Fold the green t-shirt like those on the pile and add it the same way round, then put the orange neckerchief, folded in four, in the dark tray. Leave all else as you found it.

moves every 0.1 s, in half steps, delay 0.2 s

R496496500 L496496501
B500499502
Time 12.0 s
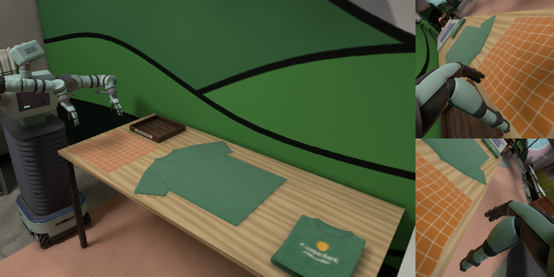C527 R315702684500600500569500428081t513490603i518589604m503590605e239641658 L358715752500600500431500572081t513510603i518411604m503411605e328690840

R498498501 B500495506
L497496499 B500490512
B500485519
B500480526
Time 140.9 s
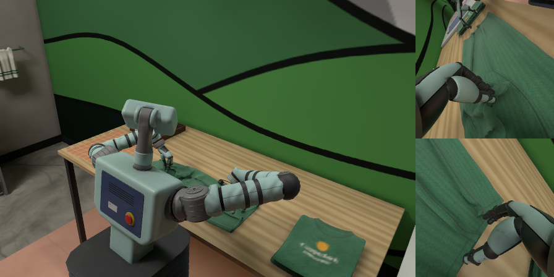C527 R542742546483596479561527574070t512498604i518581605m503580605e569662478 L453741626502600499413502549000t513468606i518457606m507457608e371708605

L495520491
L496510495
hold
hold
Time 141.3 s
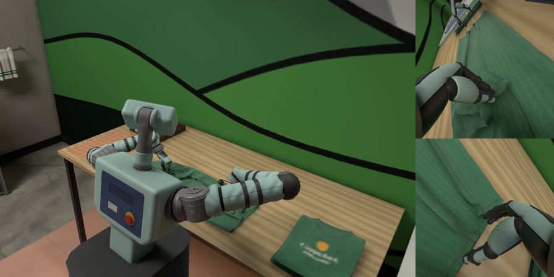C527 R542742546483596479561527574070t512498604i518581605m503580605e569662478 L452747625502600499413502549000t513468606i518457606m507457608e369712603

hold
L495494498
L489492500
L487492499
L485492499
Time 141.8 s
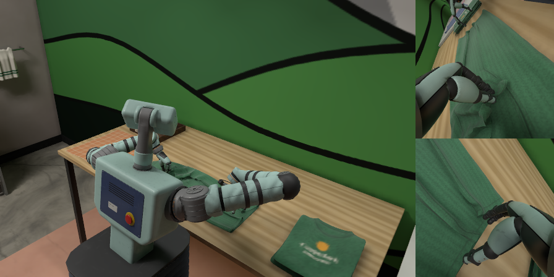C527 R542742546483596479561527574070t512498604i518581605m503580605e569662478 L451747625502600499413502549000t513468606i518457606m507457608e368711603

L484492502
L484494502
L483498500
L484500502
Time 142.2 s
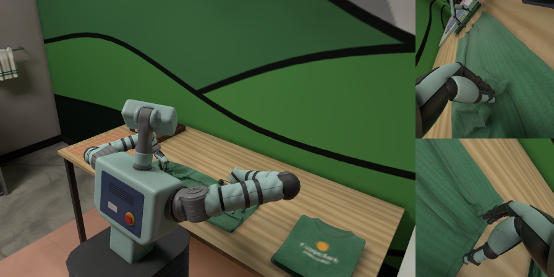C527 R542742546483596479561527574070t512498604i518581605m503580605e569662478 L447746625502600499413502549000t513468606i518457606m507457608e366710602

L486504501
L487508501
L490508502
L492506501
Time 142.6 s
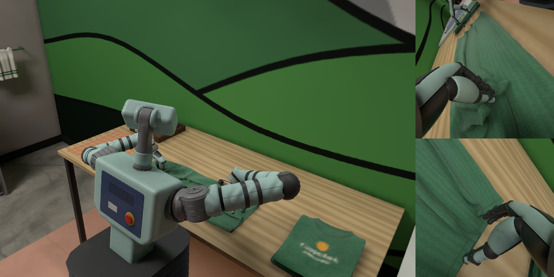C527 R542742546483596479561527574070t512498604i518581605m504580605e569662478 L444747626502600499413502549000t513468606i518457606m507457608e364710601

L495502498
hold
L499498498
hold
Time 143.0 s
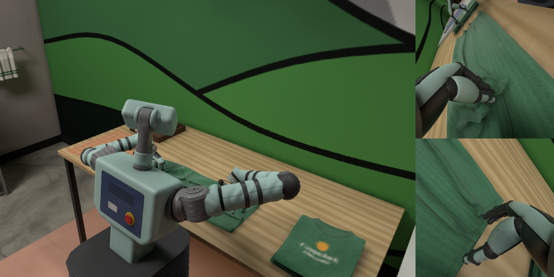C527 R542742546483596479561527574070t512498604i518581605m504580605e569662478 L443749626502600499413502549000t513468606i518457606m507457608e363710600

Lt502472489i498515493
Lt501483494i499506497m496504496
Lt500505499i500488501m496489499
Lt500522499i500480500m497478498
Lt500525498i499478499m499475498
Lt500519499i500482499m500484499
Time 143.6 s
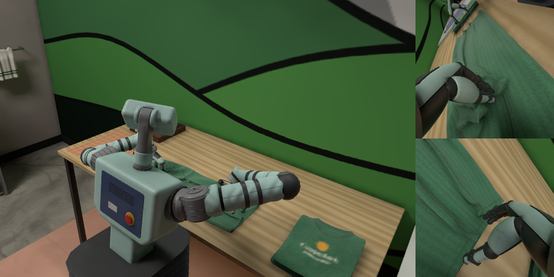C527 R542742546483596479561527574070t512498604i518581605m503580605e569662478 L443749626502600499413502549000t512467606i518455606m504454607e363711600

Lt500508499i500491499
Lm500499500
hold
hold
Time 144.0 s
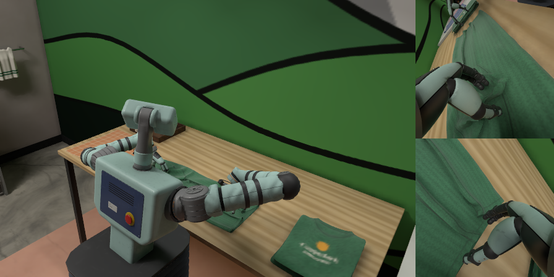C527 R542742546483596479561527574070t512498604i518581605m503580605e569662478 L443749626502600499413502549047t513490605i518431605m504431605e363711600

Lt500499500
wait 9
L499494498
L499484498e503500503
L501472497e502494506
L500462496e501484508
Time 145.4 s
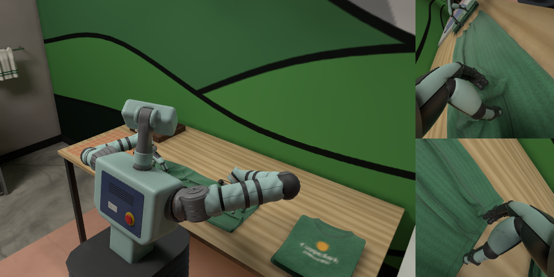C527 R542742546483596479561527574070t512498604i518581605m503580605e569662478 L443748626502600499413502549046t513490605i518431605m503431605e363710600

L502458495
L504454494
L508454493
L512454491
